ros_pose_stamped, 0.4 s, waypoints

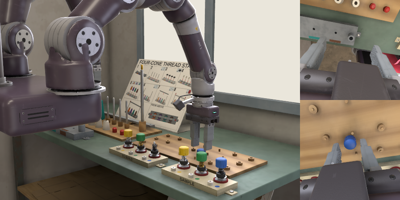R 500 -169 48, -1 0 -100, 0 -100 0, 42. L 396 311 190, 0 0 -100, 0 -100 0, 94. Base. Camera -360 -944 385, 63 75 -17, 76 -65 -1
right_pose: {position: {x: 0.4998, y: -0.1691, z: 0.0481}, orientation: {x: -1.000, y: 0.000, z: 0.004, w: 0.002}}
right_gripper: {position: 0.0420}
left_pose: {position: {x: 0.3957, y: 0.3106, z: 0.1899}, orientation: {x: 1.000, y: 0.000, z: -0.001, w: 0.000}}
left_gripper: {position: 0.0940}
base: {forward: 0.0000, left: 0.0000, turn_left: 0.000}

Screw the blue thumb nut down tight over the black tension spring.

right_pose: {position: {x: 0.4995, y: -0.1693, z: 0.0284}, orientation: {x: -1.000, y: 0.001, z: 0.006, w: 0.002}}
right_gripper: {position: 0.0020}
left_pose: {position: {x: 0.3959, y: 0.3104, z: 0.1899}, orientation: {x: 1.000, y: 0.000, z: -0.002, w: 0.000}}
base: {forward: 0.0001, left: 0.0000, turn_left: 0.000}
